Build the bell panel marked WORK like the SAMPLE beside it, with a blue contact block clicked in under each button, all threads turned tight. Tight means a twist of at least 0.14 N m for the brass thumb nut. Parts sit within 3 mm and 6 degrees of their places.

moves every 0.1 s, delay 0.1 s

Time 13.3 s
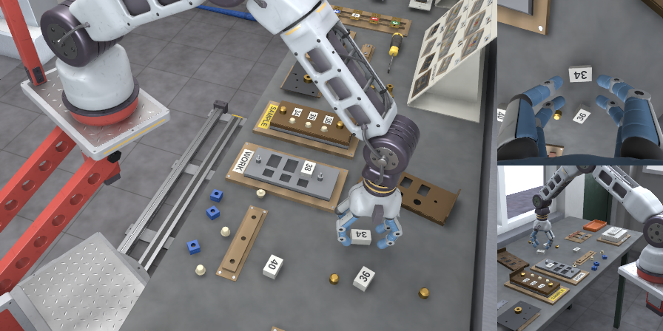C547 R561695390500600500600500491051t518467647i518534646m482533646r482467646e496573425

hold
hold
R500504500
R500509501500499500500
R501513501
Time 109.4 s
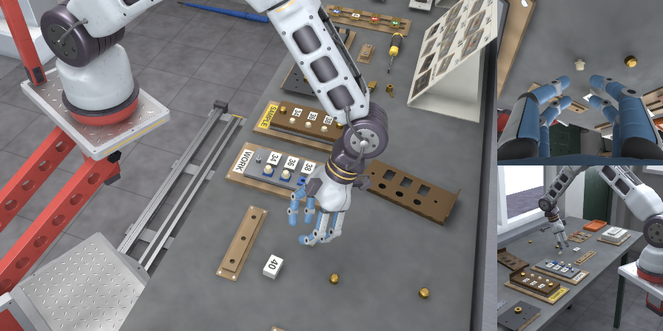C547 R531691390478597492537501407029t518478646i518523646m482522646r482478646e489562427

R496508498508500478500
R498507498505501486500
R499505499503501493500
R500504500
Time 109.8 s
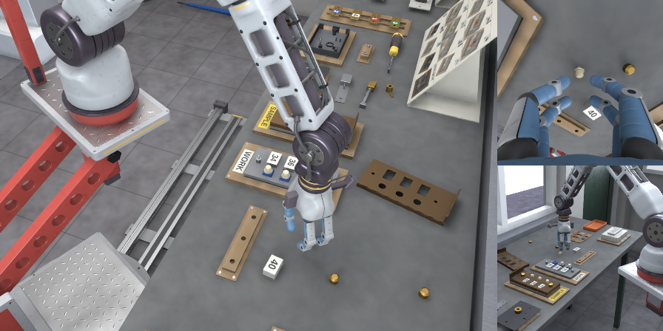C547 R530694390499600500537500407029t518478646i518523646m482522646r482478646e482558423

hold
hold
hold
R500506499500496500500
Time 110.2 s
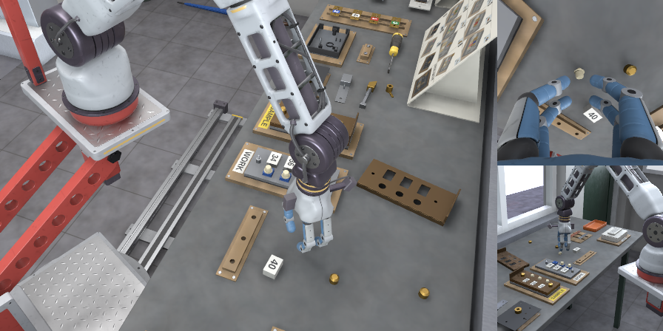C547 R530694390500600501537501407029t518478646i518523646m482522646r482478646e482559423

R499511499500492500500
R499516499500492500500
R499515500499494500500t500501500i500499500m500499500r500502500
R499514500t500505500i500496500m500496500r500505500
